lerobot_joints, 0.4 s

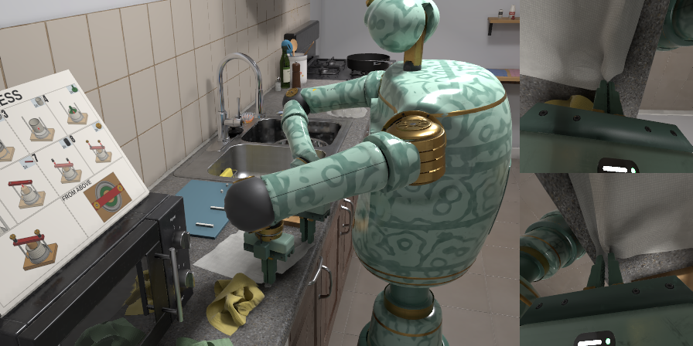R joints 82 21 -115 124 89 -87 63, 271 -66 20, 0 0 -100, 95 -32 0, 8. L joints 87 35 -116 119 91 -79 5, 339 136 22, 1 0 -100, -95 31 -1, 2. Torso joints 429. Base. Camera 128 1126 726, 20 -90 -39, -98 -21 -4
{"right_j1.pos": 82.2, "right_j2.pos": 21.4, "right_j3.pos": -114.8, "right_j4.pos": 124.0, "right_j5.pos": 89.3, "right_j6.pos": -86.9, "right_j7.pos": 62.8, "right_grip.pos": 7, "left_j1.pos": 86.6, "left_j2.pos": 34.9, "left_j3.pos": -116.0, "left_j4.pos": 119.3, "left_j5.pos": 90.9, "left_j6.pos": -79.2, "left_j7.pos": 5.0, "left_grip.pos": 2, "t1.pos": 429.4, "forward.pos": 0.0, "left.pos": 0.0, "turn_left.pos": 0.0}

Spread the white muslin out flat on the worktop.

{"right_j1.pos": 81.8, "right_j2.pos": 21.3, "right_j3.pos": -115.0, "right_j4.pos": 123.7, "right_j5.pos": 88.9, "right_j6.pos": -86.7, "right_j7.pos": 62.8, "right_grip.pos": 16, "left_j1.pos": 86.3, "left_j2.pos": 34.8, "left_j3.pos": -116.1, "left_j4.pos": 119.2, "left_j5.pos": 90.7, "left_j6.pos": -79.1, "left_j7.pos": 5.0, "left_grip.pos": 15, "t1.pos": 429.4, "forward.pos": 0.0, "left.pos": -0.1, "turn_left.pos": 0.0}
